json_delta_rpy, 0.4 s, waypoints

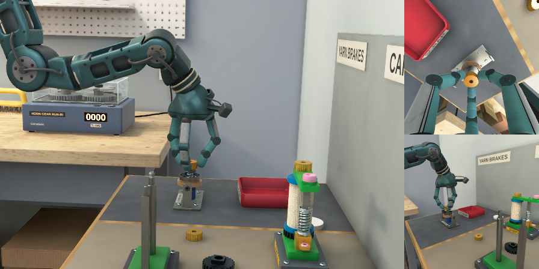R 473 -188 89, -1 0 -100, -100 7 1, 28, tips 0 -23 153, 19 11 152, -20 11 153. Camera 105 -1197 365, 36 91 -20, 93 -36 3

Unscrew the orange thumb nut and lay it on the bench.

{"arm": {"position": {"x": 0.5, "y": 1.0, "z": 0.2}, "rotation": {"roll": -0.2, "pitch": 0.0, "yaw": 4.9}, "grip": 0.07, "thumb": {"thumb_x": 0.0, "thumb_y": 9.3, "thumb_z": -3.2}, "index": {"index_x": -10.3, "index_y": -5.7, "index_z": -4.5}, "middle": {"middle_x": 11.4, "middle_y": -6.2, "middle_z": -4.7}}}
